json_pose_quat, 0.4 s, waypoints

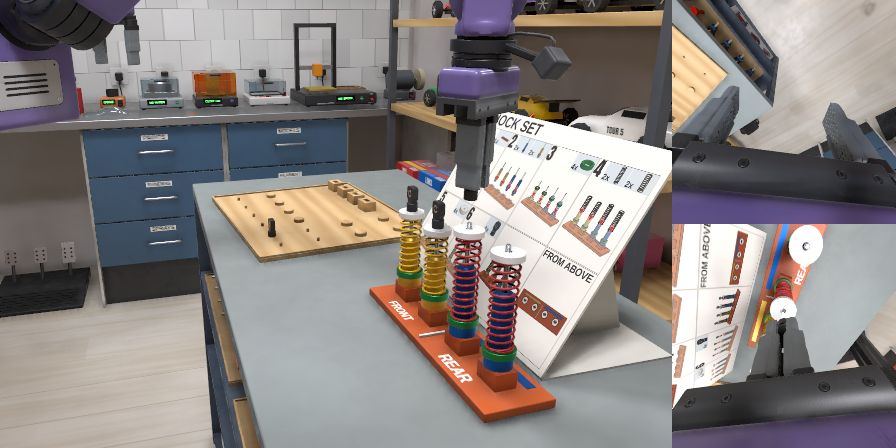R 185 -764 1056, 1 1 -100, -98 21 0, 8. L 489 164 1154, 0 0 -100, 0 100 0, 94. Base. Camera -474 -966 1220, 82 48 -31, 50 -86 0
{"right": {"position": [0.185, -0.764, 1.056], "rotation": [0.006, -0.627, 0.779, 0.002], "gripper": 0.008}, "left": {"position": [0.489, 0.164, 1.154], "rotation": [0.000, 0.000, 1.000, 0.000], "gripper": 0.094}, "base": [0.000, 0.000, 0.000]}

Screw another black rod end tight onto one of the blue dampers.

{"right": {"position": [0.186, -0.764, 1.052], "rotation": [0.004, -0.627, 0.779, -0.001], "gripper": 0.000}, "left": {"position": [0.490, 0.166, 1.153]}}
